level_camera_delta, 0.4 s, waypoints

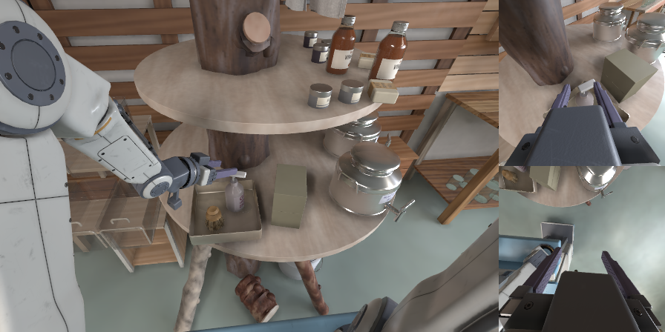R 366 115 255, 0 100 0, 99 0 10, 80. L -68 434 488, 49 53 70, 82 0 -57, 46. Camera 637, 0 66 75, 100 0 0

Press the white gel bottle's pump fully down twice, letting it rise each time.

R500500500 L463499452496502502534
